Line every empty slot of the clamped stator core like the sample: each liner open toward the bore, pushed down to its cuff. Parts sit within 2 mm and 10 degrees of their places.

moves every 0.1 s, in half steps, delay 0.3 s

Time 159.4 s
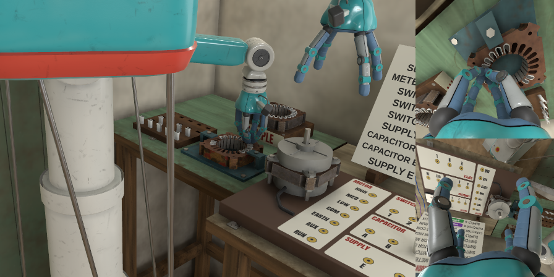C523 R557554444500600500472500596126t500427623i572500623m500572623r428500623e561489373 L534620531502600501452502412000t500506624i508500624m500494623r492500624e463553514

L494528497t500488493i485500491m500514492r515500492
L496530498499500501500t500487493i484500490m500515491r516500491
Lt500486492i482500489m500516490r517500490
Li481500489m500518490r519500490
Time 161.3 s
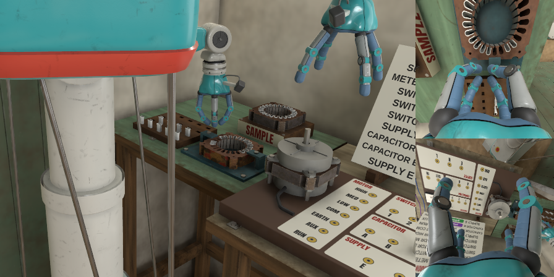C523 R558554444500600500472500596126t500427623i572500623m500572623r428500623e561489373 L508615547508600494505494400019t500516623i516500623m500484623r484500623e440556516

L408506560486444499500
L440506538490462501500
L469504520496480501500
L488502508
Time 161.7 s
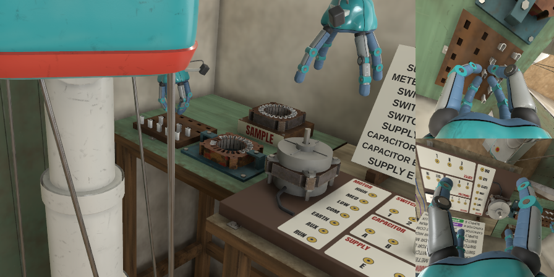C523 R558554444500600500472500596126t500427623i572500623m500572623r428500623e561489373 L483615565514598489556483419019t500516623i516500623m500484623r484500623e429555515

hold
hold
hold
hold
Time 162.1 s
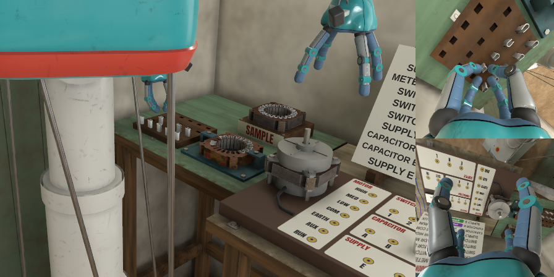C523 R558554444500600500472500596126t500427623i572500623m500572623r428500623e561489373 L475617570517598487570479432019t500516623i516500623m500484623r484500623e427554517

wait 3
L500514497500498497500
L503530494502498496500
L503530497
L501520499501500499500t500496500i496500500m500505500r504500500
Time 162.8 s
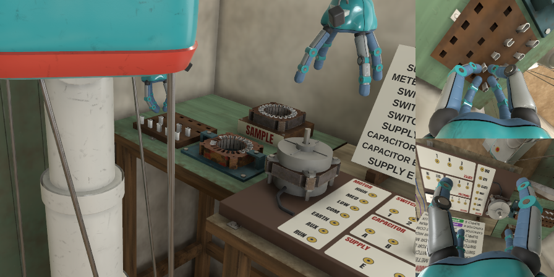C523 R558554444500600500472500596126t500427623i572500623m500572623r428500623e561489373 L475617570516598488570480432019t500516623i516500623m500484623r484500623e427554517

L500510500i495500500m500506500r505500500
L499502499t500496500i495500500r505500500
Lt500495501i494500500m500506500r506500500
Lt500501500i494500500m500501499r504500500
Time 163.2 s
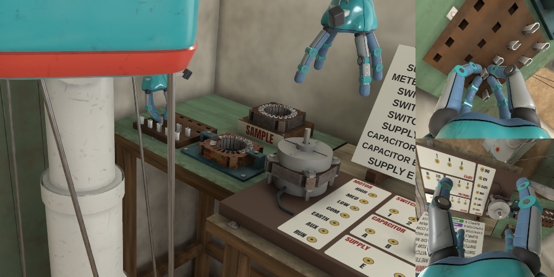C523 R558554444500600500472500596126t500427623i572500623m500572623r428500623e561489373 L475623570518598489570479432016t500515623i515500623m500485624r485500623e428555516

Lt500501500i494500500r501500500
Lt500501499i494500500r500500499
Lt500496498i497500498m500505498r505500497
Lt500493498i495500496m500508497r509500496
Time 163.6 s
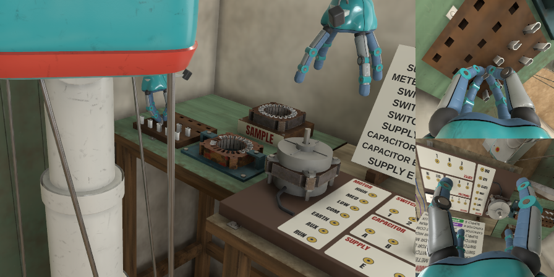C523 R558554444500600500472500596126t500427623i572500623m500572623r428500623e561489373 L475623570518598489570479432013t500514624i509500624m500487624r488500625e428555516

L499494499t500494498
L500488500i495500497
L500474500r507500497
L500458500
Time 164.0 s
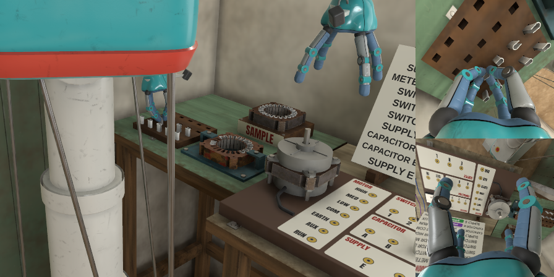C523 R558554444500600500472500596126t500427623i572500623m500572623r428500623e561489373 L475623570518598489570479432011t500513624i507500623m500488624r489500624e428555516

L502452496501504499500m500507497
L506454492503512500500
L518470475507532502500
L530488462510552502500i496500498
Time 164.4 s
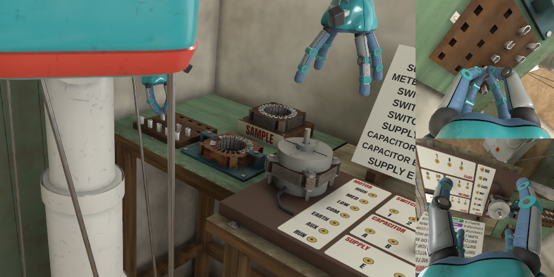C523 R558554444500600500472500596126t500427623i572500623m500572623r428500623e561489373 L475617570518598489570479432010t500512624i507500623m500489623r490500624e427555515

L540498449513568502500
L547498441513578502500
L548496437511582503500
L548496437510582505500
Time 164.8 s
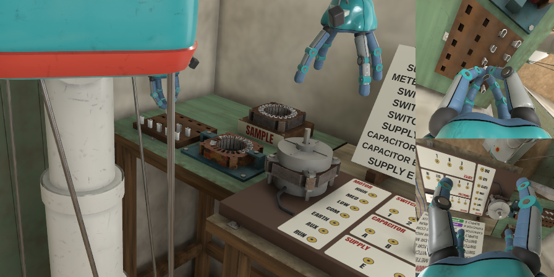C523 R558554444500600500472500596126t500427623i572500623m500572623r428500623e561489373 L480612563514598490548484414010t500512624i507500623m500489623r490500624e424554515

L549498439507582505500
L549498439507582505500
L549498439504582504500
L549496439503582506500m501507497
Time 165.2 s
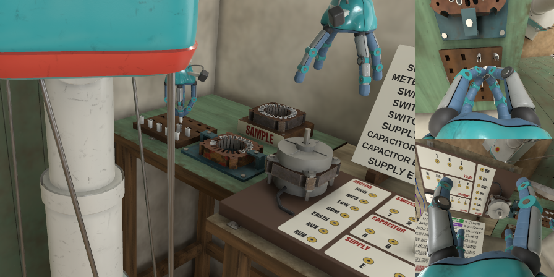C523 R558554444500600500472500596126t500427623i572500623m500572623r428500623e561489373 L491612550505600492489493401010t500512624i507500623m500489623r490500624e425554516

L549496439500582506500m501507497
L548496440498580507500m501507497
L542498445498572507500m501507496
L536498453497562506500m501507496
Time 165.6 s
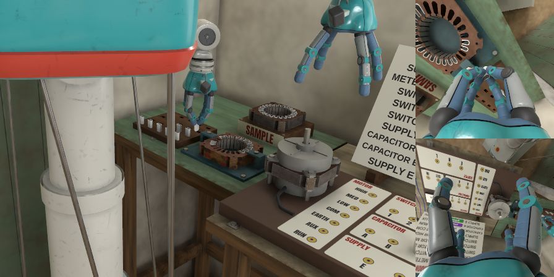C523 R558554444500600500472500596126t500427623i572500623m500572623r428500623e561489373 L502612537497600495433494426010t500512624i507500623m500489624r490500624e432553521

L523502468497540503500m501507496
L511506485499520501500m501507497
L502510493499508501500m501507497
L500508497m501507497
